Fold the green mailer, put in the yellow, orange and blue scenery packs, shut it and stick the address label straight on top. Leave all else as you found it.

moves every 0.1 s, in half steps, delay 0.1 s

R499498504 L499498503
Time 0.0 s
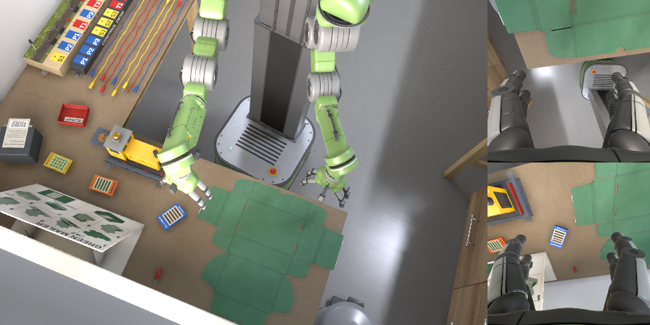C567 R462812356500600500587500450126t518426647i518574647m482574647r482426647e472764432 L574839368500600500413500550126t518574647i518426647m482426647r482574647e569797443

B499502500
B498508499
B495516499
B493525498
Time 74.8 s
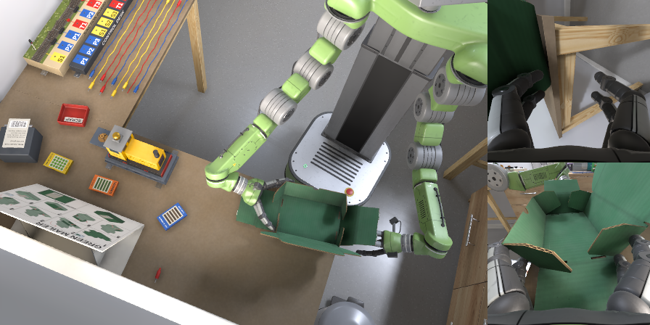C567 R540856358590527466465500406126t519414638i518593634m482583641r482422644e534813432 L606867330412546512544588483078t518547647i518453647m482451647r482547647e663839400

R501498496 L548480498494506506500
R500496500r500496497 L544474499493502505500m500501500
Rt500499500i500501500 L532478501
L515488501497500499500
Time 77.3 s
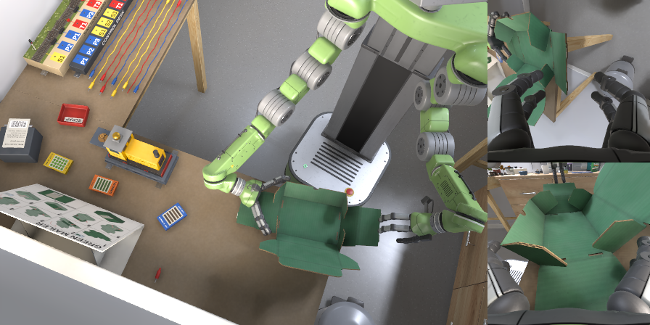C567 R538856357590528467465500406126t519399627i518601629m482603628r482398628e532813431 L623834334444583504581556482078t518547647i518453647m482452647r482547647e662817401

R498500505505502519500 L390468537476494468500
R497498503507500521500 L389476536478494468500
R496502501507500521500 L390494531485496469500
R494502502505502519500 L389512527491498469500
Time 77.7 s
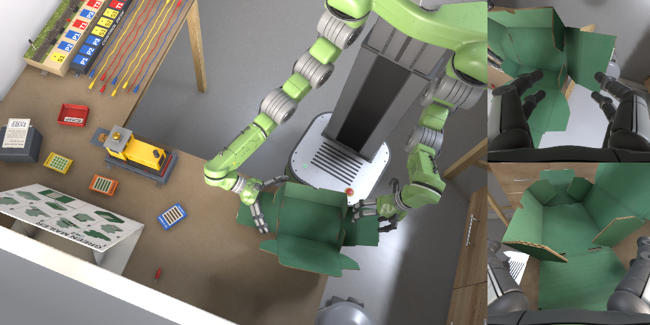C567 R537857358585540467464499407126t519399627i518601629m482603628r482398628e536815433 L602827340467594488593530478078t518547647i518453647m482452647r482547647e651815402

R496502501505502519500 L388524525495498470500
R497500503506500521500 L392534524499498473500
R497500503506500521500 L409548520503498478500
R497502503505502519500 L431564514508500480500
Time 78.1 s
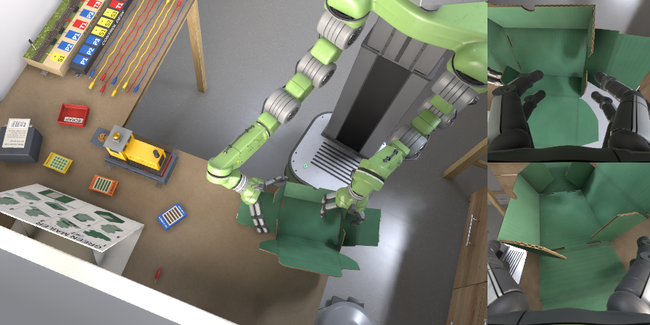C567 R536858358579552468463498407126t519399627i518601629m482603628r482398628e539816435 L582830345486598484597510479078t518547647i518453647m482452647r482547647e635811400

R497502503507502519500 L464580507513500489500
R499500503507500519500 L490590502515500495500
L503592497516500498500
R503498501 L506584498516500498500
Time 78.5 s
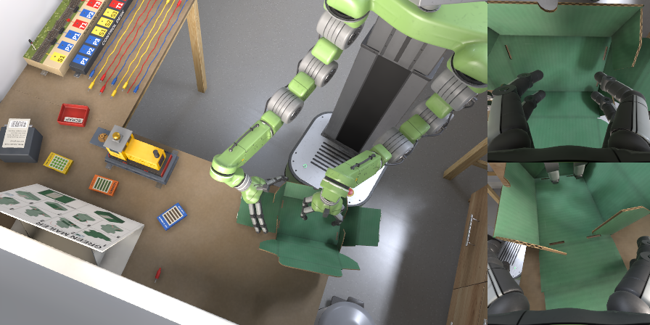C567 R534859359570565470463497407126t519399627i518601629m482603628r482398628e541817436 L570847347499600491598499480078t518547647i518453647m482452647r482547647e626814397

L504562499511500500500
L503540501506500500500
L501516502503500501500
hold
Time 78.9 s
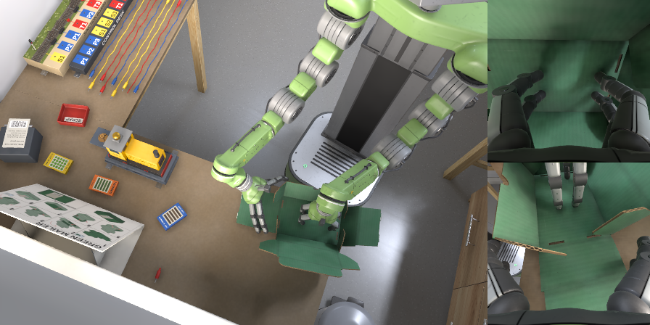C567 R534859359569566471463497407126t519399627i518601629m482603628r482398628e542817436 L570859347500600499598500480077t518547647i518453646m482453647r482547647e627819395

hold
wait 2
Li500498500r500498500
R501500497 Lr500498501
Li500498501
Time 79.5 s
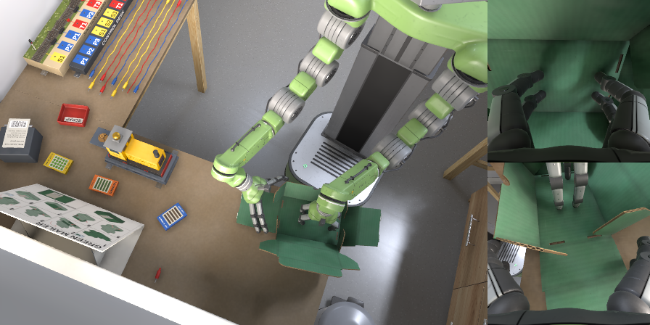C567 R534859359569566471463497407126t519399627i518601629m482603628r482398628e541817435 L570860347500600500598500480077t518547647i518454646m482453646r482548646e627819395

Lm500499500
hold
hold
R500500483505496507500 Li500497501r500497501
R500502466510492511500
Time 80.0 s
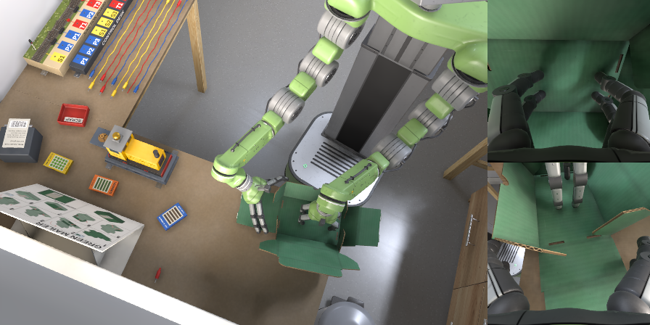C567 R534859358569566471464497407126t519399627i518601629m482603628r482398628e541817435 L570859347500600500598500480077t518547647i518454647m482453646r482548646e626819395

R502502457511490513500 L504514501
R503504461511490513500
R511500471507484508500
R518498485503478503500 Li500497500
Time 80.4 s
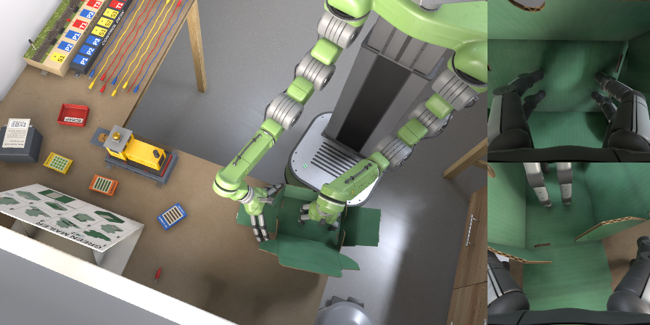C567 R534860351565574482471502404126t519399627i518601629m482603628r482398628e539809425 L570859347500600500598500480077t518547647i518454647m482453646r482548647e626819395

R520500501501484502500 Li500496500
R512500510498494501500
R508500516495500493500
R506500517493502488500t500499500
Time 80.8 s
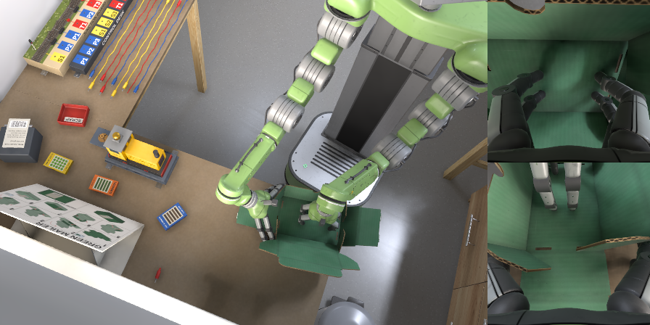C567 R537860351566574488481502402126t518399627i518601629m482603628r482398628e539806421 L570859347500600500598500480078t518547647i518453646m482453646r482547647e626819395

Lm500501500
R504500505i500501499
Rt500501500 Lr500497501
hold
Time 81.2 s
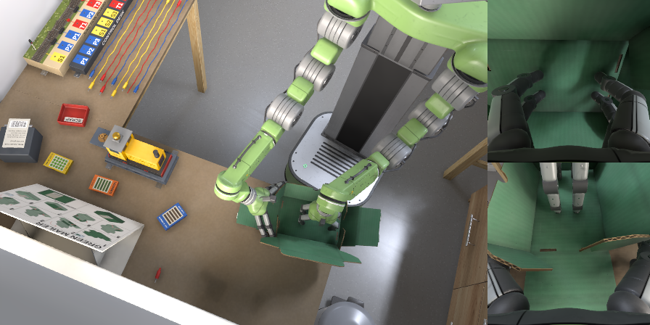C567 R538860353570570486480500402126t518398627i518602629m482603628r482398628e539808424 L570860347500600500598500480078t518547647i518453646m482453646r482547647e626819395

R502500499 Li500496501
Rm500497502r500503502
Ri500501500m500490506r500510506
Ri500500501m500487508r500513508 Lr500497500
Rt500501501m500501500r500500501
Rt500504503i500492505m500499501r500501501
